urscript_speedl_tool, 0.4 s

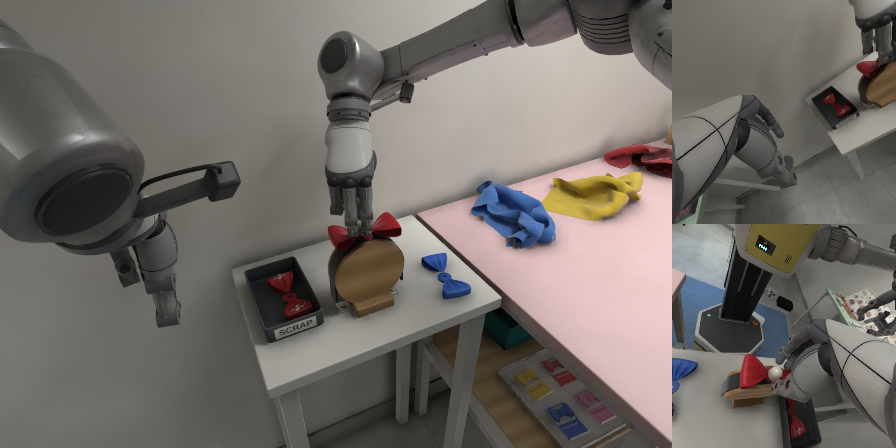R 13 350 525, 0 100 0, -12 0 -99, 24, tips 15 30 134, 25 70 135, 7 70 136, -11 43 70. L -191 283 306, 0 100 0, 42 0 -91, 19, tips 16 -26 122, 17 -75 123, 7 -47 80, -11 -43 71. Base. Camera 520, -4 56 83, 100 7 0

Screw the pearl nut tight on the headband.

speedl(in_tool([0.005, 0.001, -0.011, 0.00, 0.00, -1.53]), a=5) # right
rq_move(195) # right
set_thumb([0.000, 0.000, 0.000]) # right
set_index([0.000, 0.000, 0.000]) # right
set_middle([0.000, 0.000, 0.000]) # right
set_ring([0.000, 0.000, 0.003]) # right
speedl(in_tool([0.000, 0.000, 0.000, 0.00, 0.00, 0.00]), a=5) # left
rq_move(208) # left
set_thumb([0.000, 0.000, 0.000]) # left
set_index([0.000, 0.000, 0.000]) # left
set_middle([0.000, 0.000, 0.000]) # left
set_ring([0.000, 0.000, 0.000]) # left
set_base([0.000, 0.000, 0.000])
